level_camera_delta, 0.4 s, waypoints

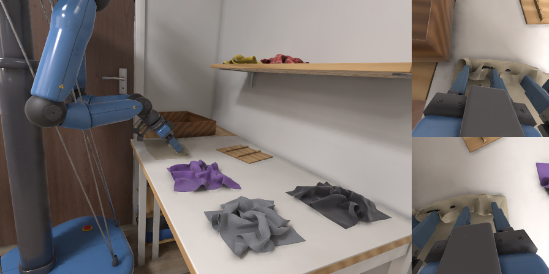R -97 306 972, 60 75 28, 42 0 -91, 50. L -154 307 1099, 61 75 27, 42 0 -91, 50. Base. Camera 336, 2 25 97, 100 -8 0

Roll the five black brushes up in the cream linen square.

R486489491500500501500 L484489495499500501500
